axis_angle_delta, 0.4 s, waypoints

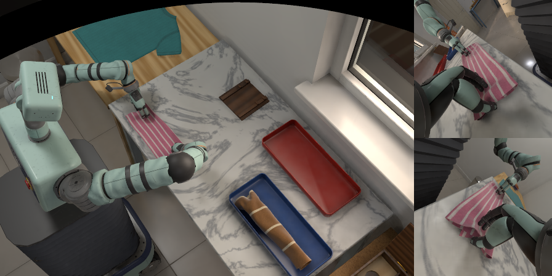R 442 -139 13, -1 4 -100, -6 100 4, 27, tips 12 17 105, 18 58 106, 3 57 105. L 426 130 13, 1 -3 -100, -7 100 -3, 34, tips 12 -11 105, 17 -58 105, 3 -58 105. Base. Camera 78 -982 1694, 26 44 -86, 83 -56 -4

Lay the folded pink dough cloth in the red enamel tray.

right position: 0.0 0.4 -0.2; rotation: -0.99 0.10 -0.04 0.2; gripper: 1.2; thumb: 0.0 0.8 0.0; index: 0.0 -1.0 0.0; middle: 0.0 -0.8 0.0
left position: 0.0 -0.4 -0.3; rotation: 0.12 0.96 0.25 0.1; gripper: 1.3; thumb: 0.0 -0.7 0.0; index: 0.0 0.6 0.0; middle: 0.0 0.6 0.0
base: 0.0 0.0 0.0
